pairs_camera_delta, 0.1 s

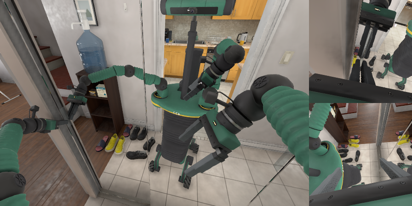R 98 151 408, -58 68 45, 2 -54 84, 110. L -541 114 809, 14 6 99, 99 9 -14, 6. Base. Camera 1548, 0 -83 -56

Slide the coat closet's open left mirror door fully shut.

R: position x=-3 y=-1 z=+1 rotation rx=+0.0 ry=+0.1 rz=-0.2 | L: position x=-15 y=-4 z=+2 rotation rx=+0.9 ry=-2.3 rz=-1.4 grip=-6 | base forward=+0 left=+0 turn_left=+0.0
